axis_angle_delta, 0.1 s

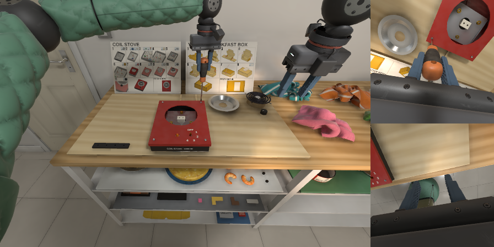R 528 -301 264, 14 0 -99, 0 -100 0, 50. L 765 -68 244, -2 -1 -100, -20 98 0, 32. Base. Camera 146 -3 476, 75 1 -66, 2 -100 0

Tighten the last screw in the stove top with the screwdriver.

right position: 0.1 0.0 0.0
left position: 0.1 0.1 -0.1; rotation: 0.00 0.00 1.00 28.5; gripper: 2.3
base: 0.0 0.0 0.0
